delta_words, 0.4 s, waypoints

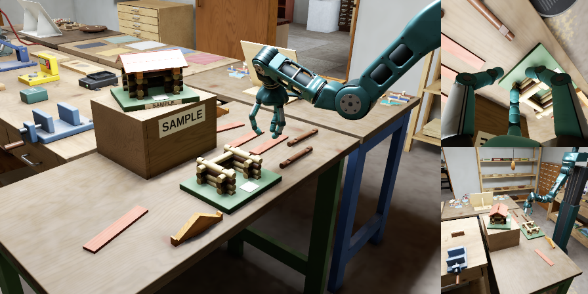R 155 512 1168, -4 100 -4, -49 -6 -87, 43, tips 0 -30 153, 26 15 153, -26 15 152. Base. Camera 648, 0 44 90, 100 -1 0

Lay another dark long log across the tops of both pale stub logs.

R right 90 down 33 away 60 tipaway 3 ccw 14 tipright 2t500500500i500500500m500499500 B500500500
